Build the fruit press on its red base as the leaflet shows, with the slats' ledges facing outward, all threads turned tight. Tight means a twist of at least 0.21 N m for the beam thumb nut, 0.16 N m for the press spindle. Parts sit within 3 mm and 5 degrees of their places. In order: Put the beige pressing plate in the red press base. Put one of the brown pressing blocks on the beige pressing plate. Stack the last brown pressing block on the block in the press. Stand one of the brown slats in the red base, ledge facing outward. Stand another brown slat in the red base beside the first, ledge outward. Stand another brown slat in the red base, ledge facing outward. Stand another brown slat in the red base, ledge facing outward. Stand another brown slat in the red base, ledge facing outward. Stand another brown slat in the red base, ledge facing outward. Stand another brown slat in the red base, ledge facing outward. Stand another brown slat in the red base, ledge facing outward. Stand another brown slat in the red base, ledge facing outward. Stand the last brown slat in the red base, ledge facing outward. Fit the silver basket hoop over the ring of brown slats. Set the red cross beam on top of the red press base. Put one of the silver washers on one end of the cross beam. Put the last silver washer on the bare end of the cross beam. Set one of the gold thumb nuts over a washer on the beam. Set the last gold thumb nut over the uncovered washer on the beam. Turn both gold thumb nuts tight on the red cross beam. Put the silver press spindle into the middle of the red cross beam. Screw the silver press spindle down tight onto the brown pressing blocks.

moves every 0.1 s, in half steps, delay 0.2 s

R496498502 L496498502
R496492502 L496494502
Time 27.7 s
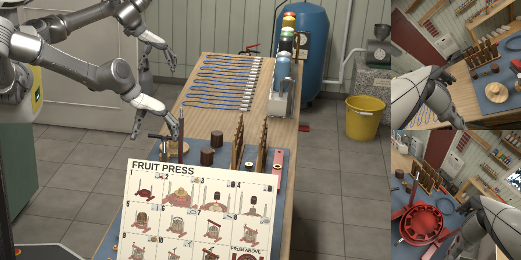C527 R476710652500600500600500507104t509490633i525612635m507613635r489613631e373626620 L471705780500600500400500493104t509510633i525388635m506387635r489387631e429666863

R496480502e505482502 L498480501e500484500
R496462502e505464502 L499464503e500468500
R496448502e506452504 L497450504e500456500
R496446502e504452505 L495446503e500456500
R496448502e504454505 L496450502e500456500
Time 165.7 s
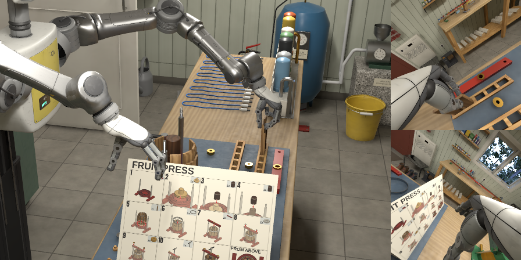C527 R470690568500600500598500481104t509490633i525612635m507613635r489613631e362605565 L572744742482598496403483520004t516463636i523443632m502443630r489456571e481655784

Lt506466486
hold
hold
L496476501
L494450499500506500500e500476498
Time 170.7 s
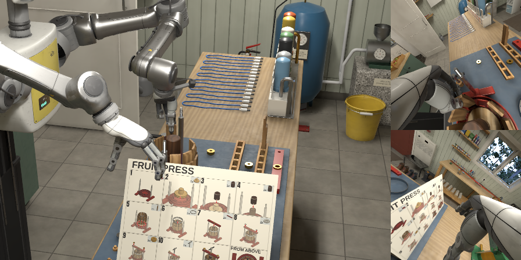C527 R470690568500600500598500481104t509490633i525612635m507613635r489613631e362605565 L488723691509598482513481403004t516463635i525443632m509442630r489456571e486645756

L500502500498490502500
L498502500498494502500
L498504502
L496506503
L496510503
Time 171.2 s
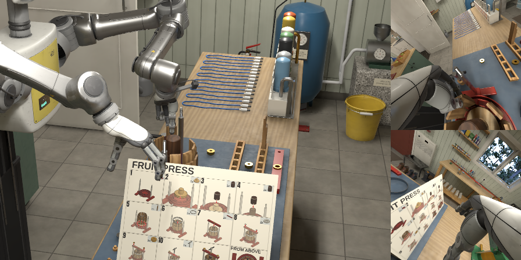C527 R470690568500600500598500481104t509490633i525612635m507613635r489613631e362605565 L488724690509598483520481404004t516463635i525443632m509442630r489456571e486646756

L498510502
L498510502
L498510502
L498510500
L498510500
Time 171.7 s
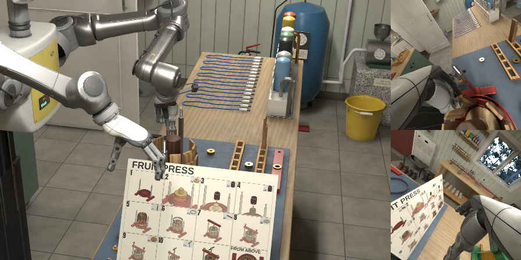C527 R470690568500600500598500481104t509490633i525612635m507613635r489613631e362605565 L488727690509598483520481404004t516463635i525443632m509442630r489456571e486648755

L498510502
L498510502
L496510503
L496510503
L498510502
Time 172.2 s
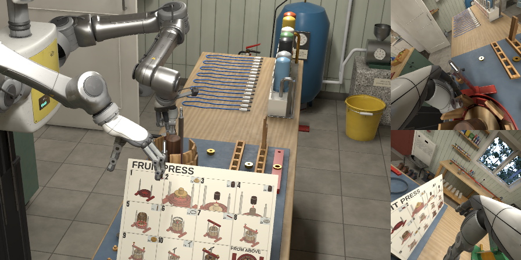C527 R470690568500600500598500481104t509490633i525612635m507613635r489613631e362605565 L488730690509598483520481404004t516463635i525444632m509442630r489456571e487650755

L498506502
hold
hold
Lt503483494i500497500m500499499
Lt498515498i499492500m501491500
Lt498512498i498492500m501492499
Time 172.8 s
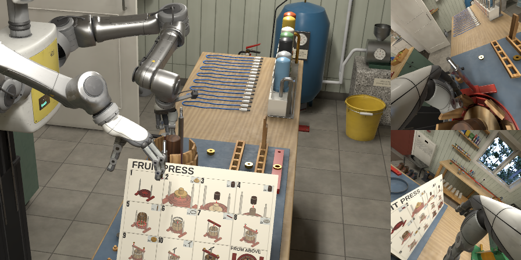C527 R470690568500600500598500481104t509490633i525612635m507613635r489613631e362605565 L488732690509598483520481404004t516463635i525443632m509441630r489456571e487652755

Lt498514498i498492500m501492499
Lt499509500i500492502m500493503
Lt500500501i501496503m498498504
Lt501496501i501500502m497503503
Lt501494501m497503503
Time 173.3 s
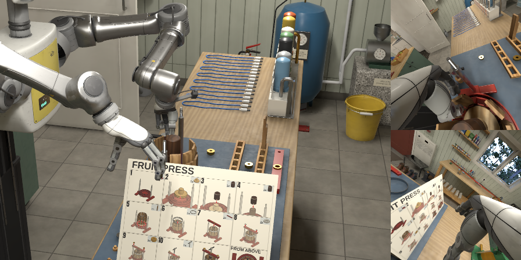C527 R470690568500600500598500481104t509490633i525612635m507613635r489613631e362605565 L488732690509598483520481404030t514476633i524431633m510429631r489456571e487651755

Lt501495500i500501500
Li500500501
hold
hold
hold
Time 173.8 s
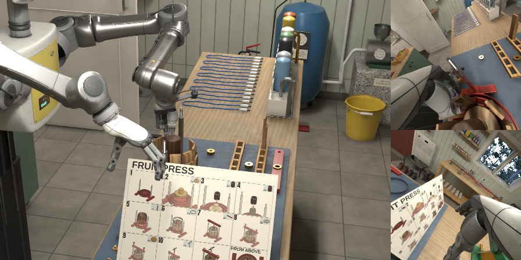C527 R470690568500600500598500481104t509490633i525612635m507613635r489613631e362605565 L488732690509598483520481404022t515470634i525431635m507432635r489456571e487651755

L499476504
L498450502500496500500e494462499
L502422500500480502500
L512408498499460504500
L546418497497438507500
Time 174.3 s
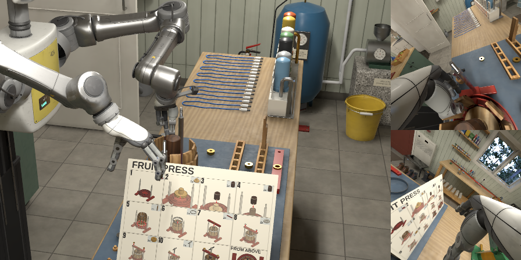C527 R470690568500600500598500481104t509490633i525612635m507613635r489613631e362605565 L488725690509598483523481404022t515470634i525432636m507432635r489456571e486645755

L581444498496424509500
L601478507496416509500e501506496
L603506519493414507500e504518501
L598514530493412503500
L591512537490412502500
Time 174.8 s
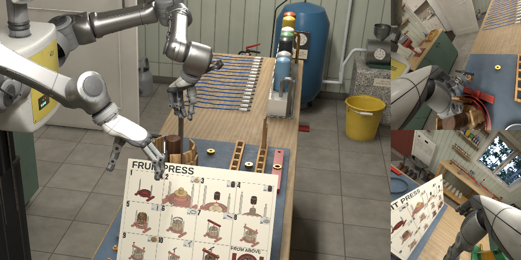C527 R470690568500600500598500481104t509490633i525612635m507613635r489613631e362605565 L506711690512598487576483437022t515470634i525432636m507432635r489456571e485642756

L584508543490414500500e502524530
L579504548490414500500e500516533
L575500551489412498500e496508542
L571496551489412496500e493506550
L568490554491414496500e490502553
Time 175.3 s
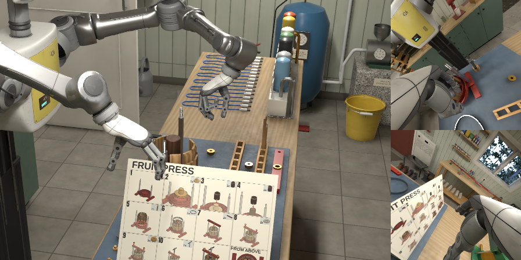C527 R470690568500600500598500481104t509490633i525612635m507613635r489613631e362605565 L529713700518598491598483512022t515470634i525432636m507432635r489456571e485646765

L564488557491414494500e485494558
L561486560492412491500e481488561
L559482562492412491500e479484559
L557480562494412491500e476478554
L555480563496414489500e474468546
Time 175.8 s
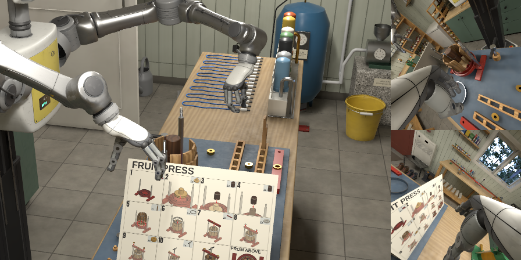C527 R470690568500600500598500481104t509490633i525612635m507613635r489613631e362605565 L548711714525597502558483579022t515470634i525432636m507432635r489456571e481644780

L553480565498414488500e471462538
L550482570498412488500e474456525
L549486574500412488500e480454510
L549494576502414487500e487456494
L546516577506414489500e497466476
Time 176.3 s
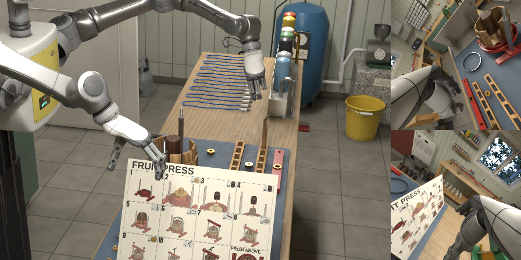C527 R470690568500600500598500481104t509490633i525612635m507613635r489613631e362605565 L563706732524595520482484597022t515470634i525432636m507432635r489456571e474633789

L541542574506414489500e510488467
L530574557508414490500e523530473
L520598541509416492500e537564468
L511612524509422492500e541582461
Re505506495 L504610511509434494500e539586452
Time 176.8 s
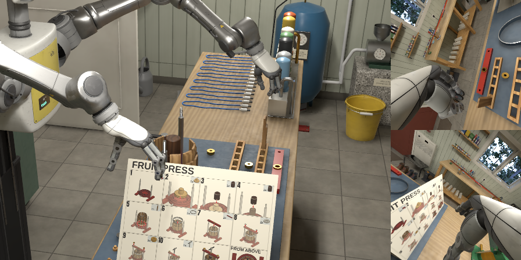C527 R470690568500600500598500481104t509490633i525612635m507613635r489613631e362605566 L573716751506592538417484554022t515470634i525432636m507432635r489456571e477634783

L499594504507456495500e532572455
L496578499506476497500
L496556499502490498500
L496538501
L496520501
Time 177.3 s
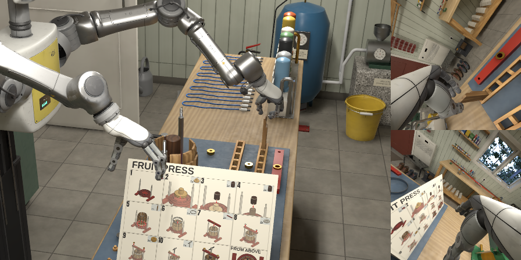C527 R470690568500600500598500481104t509490633i525612635m507613635r489613631e362606565 L574741754491590542402485512022t515470634i525432636m507432635r489456571e484650775

L496506501
hold
hold
hold
hold
L496498501
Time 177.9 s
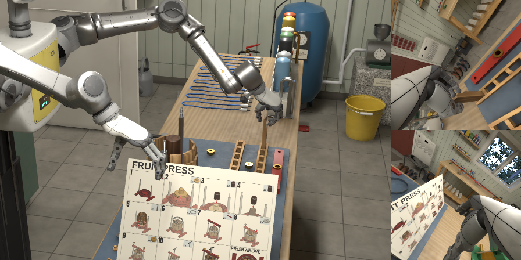C527 R470690568500600500598500481104t509490633i525612635m507613635r489613631e362606565 L574745753492590542402485512022t515470634i525432636m507432635r489456571e484652775

hold
L496498501
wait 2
Lt503482498i499515495m499515493
Lt504480497i498516494
Li498516493m499514493
Lt504479495i497515493m499513493
Lt505473491i498515492m499514491
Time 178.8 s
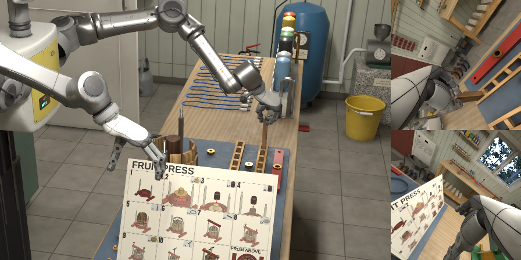C527 R470690568500600500598500481104t509490633i525612635m507613635r489613631e362606565 L574745753492590542402485512005t516462635i525441633m506441631r489456571e484652775

Lt506470489i498515492
Lt507465486i498515492
Li496514492
Li494514492m503510494
hold
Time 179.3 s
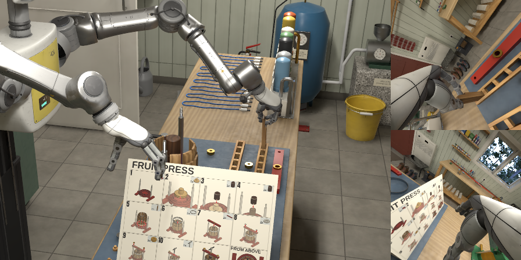C527 R470690568500600500598500481104t509490633i525612635m507613635r489613631e362606565 L574744753492590542402485512004t516464636i529445631m502444629r489456571e484652775

hold
L496480503
L494456499500498500500
L478438482500490500500
L456436462500480502500e494450481
L436442443500472502500e498450468
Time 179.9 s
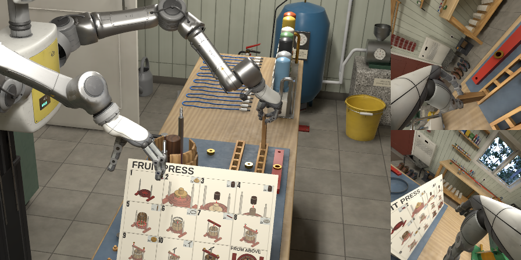C527 R470690568500600500598500481104t509490633i525612635m507613635r489613631e362606565 L574739753491590542402486511004t516464636i529445631m502444629r489456571e483647776

L423452429500464502500e496452460
L416462425500460502500e501462451
L414466425500456502500e501466443
L412468427501452504500
L412468427501450504500
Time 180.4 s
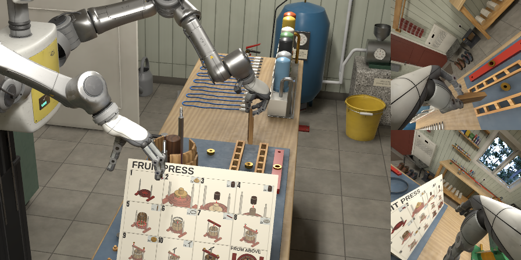C527 R470690568500600500598500481104t509490633i525612635m507613635r489613631e362606565 L555726736480591537403485482004t516464636i529445631m502444629r489456571e481634767

L411470428501450504500
L409474428500450502500e499480433
L408478426500450502500e497482431
L408480426500450502500e495486434
L408486426501452504500e496492436
